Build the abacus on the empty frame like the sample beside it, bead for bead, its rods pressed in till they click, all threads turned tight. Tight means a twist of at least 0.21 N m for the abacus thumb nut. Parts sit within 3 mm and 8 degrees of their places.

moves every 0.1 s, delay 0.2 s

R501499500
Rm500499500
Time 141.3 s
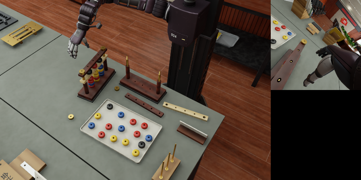C549 R431710498500600500440500420081t513490603i518589604m503590605r489590602l476588586e461676581

Ri498500500m500484499r500491501l500498501
Ri496500500m500463488r500464495l502480506
Ri496500500m501453468r502446473l505455497
Ri497500500m502464463r502457456l506448473
Rm501484473r502480463l503468461
Rl501489471
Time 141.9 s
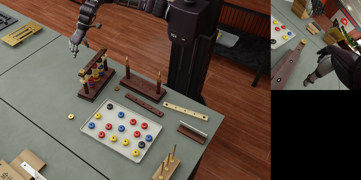C549 R431710498500600500440500420065t513490603i514589604m504545584r490543587l479554589e461676581

Rm500499495l500500486
Rm500500496r500500496l501500495
R502498500
R502495500r500501497e500496501
R501490500r500500499e500490501
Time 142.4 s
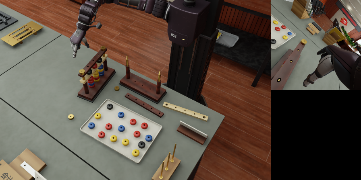C549 R431710498500600500440500420061t513489603i513589604m505536563r491533558l482532551e461676581

R501484500r500500499e500485501
R502480500e500482500
R502476500e500480500
R501474500e500478500
R501475500e500477500
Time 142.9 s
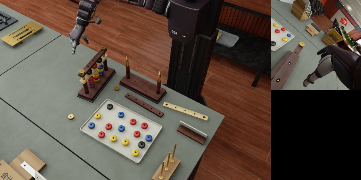C549 R431703498500600500440500420061t513489603i513589604m505537563r492534556l482532551e461670581

R501476500e500477500
R501477500e500478500
R501477500e500479500
R502479500e500480501
R502481500e500480501
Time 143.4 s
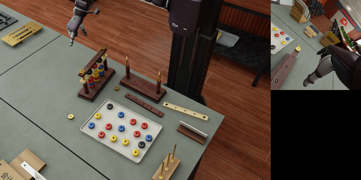C549 R431690498500600500440500420061t513489603i513589604m505537563r492534556l482532551e461658581

R502479500e500480501
R501479500e500480500
R501480500e500481500
R501480500e500482500
R502482500e500483501
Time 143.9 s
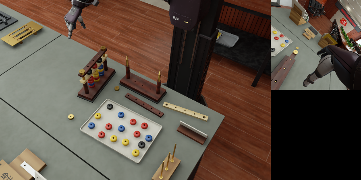C549 R431678498500600500440500420061t513489603i513589604m505537563r492534556l482532551e461645581

R502482500e500483501
R501483500e500483501
R501482500e500483500
R502482500e500484500
R502483500e499485500
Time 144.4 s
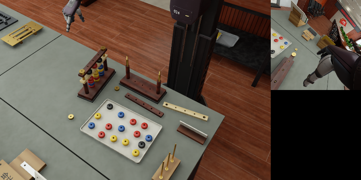C549 R431670498500600500440500420061t513489603i513589604m505537563r492534556l482532551e461638581

R502481499e499482501
R501478500e500478501
R501477500e500478501
R502478500e500478501
R502479500e500478501
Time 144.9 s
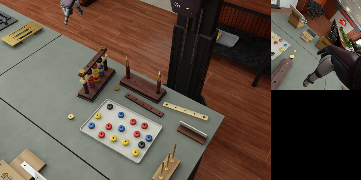C549 R431660498500600500440500420061t513489603i513589604m505537563r492534556l482532551e461628581

R501480500e500479501
R501484500e500482501
R502490500e500488501
R502495500
hold
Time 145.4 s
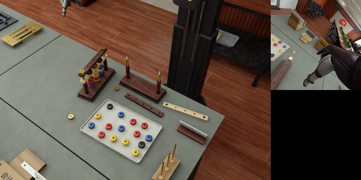C549 R431650498500600500440500420061t513489603i513589604m505537563r492534556l482532551e461616581

hold
hold
hold
B499502499
B498507496
B496514493
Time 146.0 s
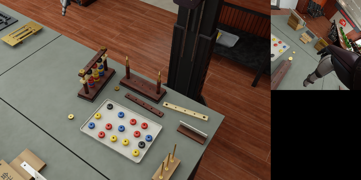C549 R431650498500600500440500420061t513489603i513589604m505537563r492534556l482532551e461616581

B495521490
B493527487
B492533483
B490539480
B489543478
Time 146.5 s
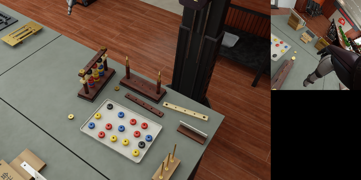C549 R438650499500600500438500422061t513489603i513589604m505537563r492534556l482532551e470616581

B488548476
B488552474
B487557472
B485561470
B484564468
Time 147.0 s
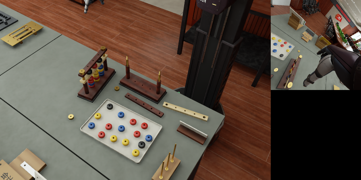C549 R457650501500600500431500428061t513489603i513589604m505537563r492534556l482532551e495616580

B484567466
B484569465
B484570465
B484571465
B484570465
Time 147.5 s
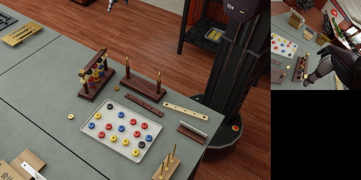C549 R484649502500600500422500437061t513489603i513589604m505537563r492534556l482532551e531616575

B483571464
B483569465
B483569466
B484566467
B485564468
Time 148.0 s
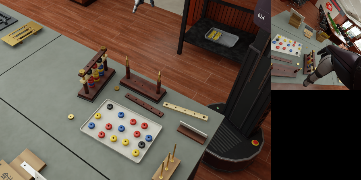C549 R512649498500600500415500448061t513489603i513589604m505537563r492534556l482532551e568616565

B486561470
B487557472
B487553473
B488548476
B489543478
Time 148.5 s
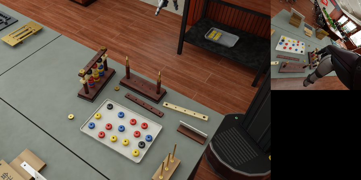C549 R536649491500600500409500458061t513489603i513589604m505537563r492534556l482532551e600616551

B491538481
B492532484
B493527487
B494520490
B496514492
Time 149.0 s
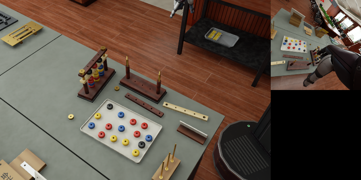C549 R551649486500600500406500465061t513489603i513589604m505537563r492534556l482532551e621616540

B498508496
B501504498
B505504497
B510509492
B515515487
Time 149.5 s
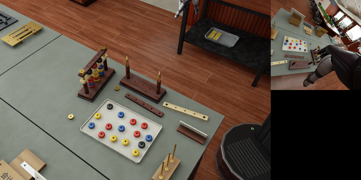C549 R554649485500600500406500467061t513489603i513589604m505537563r492534556l482532551e627616536

B521521482
B526525479
B531530475
B535534471
B539537468
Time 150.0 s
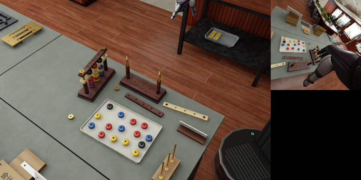C549 R550649481500600500404500473061t513489603i513589604m505537563r492534556l482532551e625616529

B543540465
B546543462
B548545461
B550547459
B552548458
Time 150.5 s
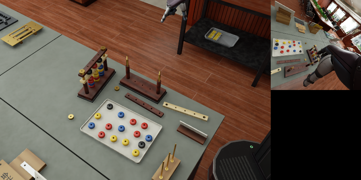C549 R539649475500600500401500486061t513489603i513589604m505537563r492534556l482532551e620616514

B553548458
B553548458
B552548457
B551547458
B549546460
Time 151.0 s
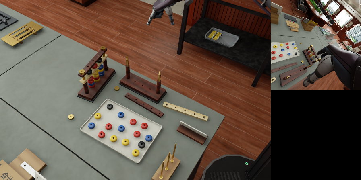C549 R525649469500600500400500502061t513489603i513589604m505537563r492534556l482532551e611616495

B547544462
B543541465
B540538467
B536534470
B532530474
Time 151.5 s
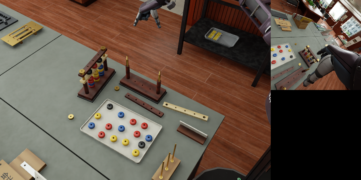C549 R511650466500600500401500516061t513489603i513589604m505537563r492534556l482532551e601616478

B527526478
B522521482
B517516486
B511511491
B505506495
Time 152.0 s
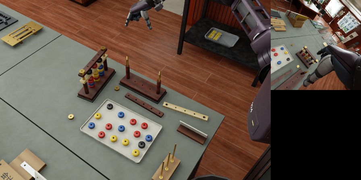C549 R503650465500600500403500525061t513489603i513589604m505537563r492534556l482532551e593616469

hold
hold
hold
hold
hold
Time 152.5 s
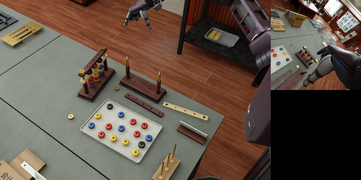C549 R503649465500600500403500526061t513489603i513589604m505537563r492534556l482532551e591616467

R500500497
R499502492497500500500
R496505482492499501500
R493509469487499501500
R491512457481499500500
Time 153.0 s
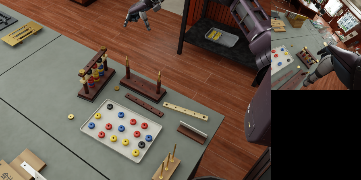C549 R501651462500600495403501525061t513489603i513589604m505537563r492534556l482532551e590616467

R490514445475499499500e488504497
R491515436470500498500e487507497
R494514427464502495500e483510496
R496511421459504491500e481513495
R498507418455507487500e480515494
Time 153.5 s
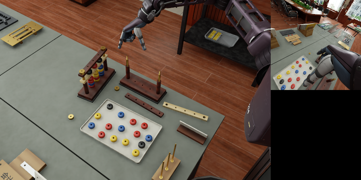C549 R497657435501590456403512522061t513489603i513589604m505537563r492534556l482532551e585618466

R500503419451510481500e481519494
R502500421448514475500e480524493
R500498427446517468500e479528491
R497496436445520461500e480530491
R493498447446523454500e482530489
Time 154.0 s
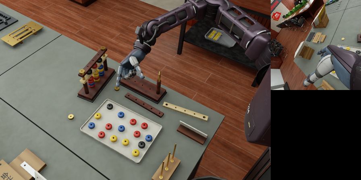C549 R496657392505523403419557509061t513489603i513589604m505537563r492534556l482532551e574627463

R489503457447525446500e484530488
R485512465448528439500
R485522472450529434500
R491532477453529430500
R501541480457529427500
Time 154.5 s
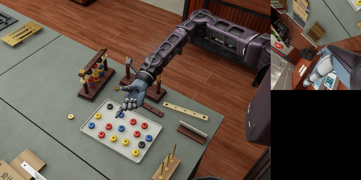C549 R487658370443454431487587453061t513489603i513589604m505537563r492534556l482532551e564642456

R513546480462528427500
R525546479468527430500
R536543478473525433500
R545537479479523438500
R551530480485521443500
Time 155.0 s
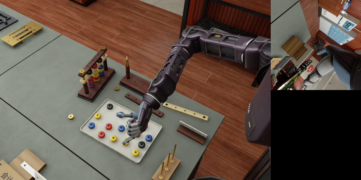C549 R493685360412546488518509402061t513489603i513589604m505537563r492534556l482532551e557657446

R553523482491518448500e494513487
R551516485495515454500e496514489
R548510488497513460500e497512490
R543505491500510467500e498509491
R537503493501508473500e498507492
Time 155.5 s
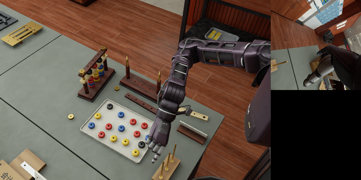C549 R519697353472596494485489402061t513489603i513589604m505537563r492534556l482532551e555663441

R527500495502506480500e498505494
R518500497502503486500
R510500498501501492500
hold
hold
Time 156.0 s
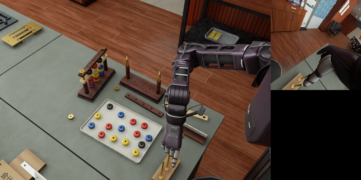C549 R536698350511599496472500404061t513489603i513589604m505537563r492534556l482532551e554666437

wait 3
R501499498
R501499497
hold
hold
R500500499
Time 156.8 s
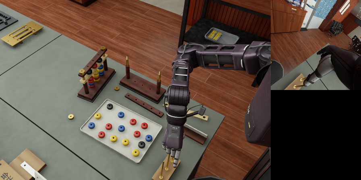C549 R536698350512599496472500404061t513489603i513589604m505537563r492534556l482532551e554666437

Rt500502501i500498501
R495507500t500512501i500489501
R489516502
R483526504t500513500i500487500
R480533504t500511500i500488500
R483534503t500512500i500487500
R489528502t500513500i500487500
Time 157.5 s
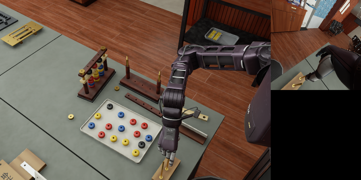C549 R532704351512599496472500404042t513502605i513577605m505537563r492534556l482532551e555669437

R495518501t500510500i500488500
Rt500508500i500490500
Rt500508500i500495500
Rt500503500i500497500
Rt500504500
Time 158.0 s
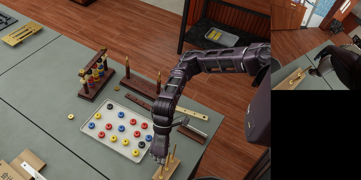C549 R527716353512599496472500404017t513518605i513558605m505536562r492534556l482532551e557673435

R500500498t500503499i500495499l500500499
R500507499t500501500i500499500
R500518500t500501500
R500527500
R500533499t500502500i500498500
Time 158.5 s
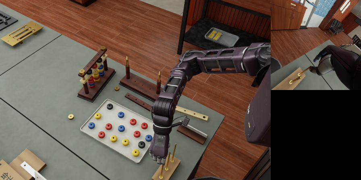C549 R526718353512599496472500404009t513524604i513553605m505536562r492533555l482532550e558675435

R500532499t500504499i500496499
R500528499t500501500i500499500
R501518499t500503499i500497499
R501508499t500503499i500497499m501500498r500500498l500501499
Rt499500500i499500500m501500500r500501500l500501500
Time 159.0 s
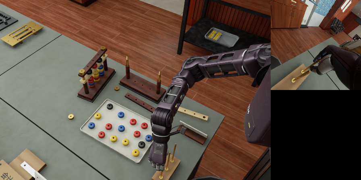C549 R526733353512599496472500404005t513526604i513552605m505536562r492533555l482532550e561680432

Rt500502500i500498500m500500499r500500499l500500499
Rt500502501i500499501m500500501r500500501l500500501
Ri500497501
Rt500503501i500497501m500500501
Rt500504500i501495500
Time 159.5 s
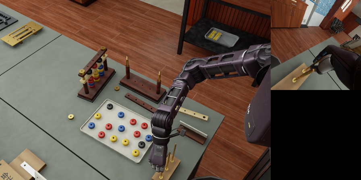C549 R526735353512599496472500404001t513529604i513549605m505536562r492534555l482533549e561681432

Rt500505500i501494499
Rt500502499i501497499
Rt500505498i501494498m500500498r500500499l501500499
Rm500500497r500500498l501500498
Rt501506498r500500497
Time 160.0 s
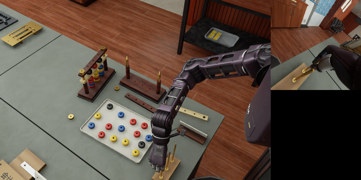C549 R526735353512599496472500404000t513531605i514546606m505536562r492534555l482533550e561681432

Rm500500497l500500498
hold
hold
R500491499r500501499l500501499
R500482499
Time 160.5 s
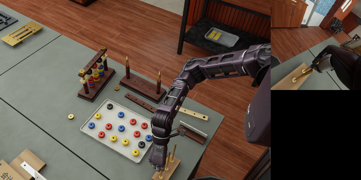C549 R526735353512599496472500404000t513532604i514546606m505537558r492534552l482533547e561681432

R500477499
R500477501
R497482510500501500500
R493488522500503500500
R488492537500507500500
